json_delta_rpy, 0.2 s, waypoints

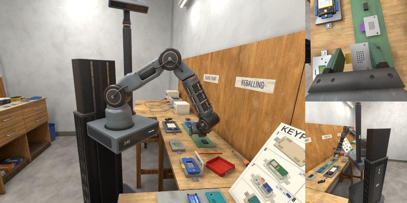R 351 333 73, -53 53 -66, 70 72 2, 62. Base. Camera 678 -438 434, -64 73 -22, 75 66 1

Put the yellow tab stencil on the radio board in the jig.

{"arm": {"position": {"x": -62.8, "y": -95.1, "z": 0.0}, "rotation": {"roll": -0.6, "pitch": 0.1, "yaw": -0.1}, "grip": 0.63}, "base": {"forward": 0.3, "left": 0.0, "turn_left": 0.0}}
